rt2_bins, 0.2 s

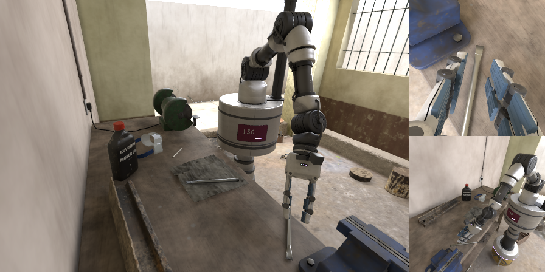R 688 39 970, 59 -18 -79, -29 -96 0, 34. Camera 1143 -194 1392, -91 -4 -41, -5 100 2

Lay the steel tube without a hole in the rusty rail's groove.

0 128 128 128 128 128 128 183
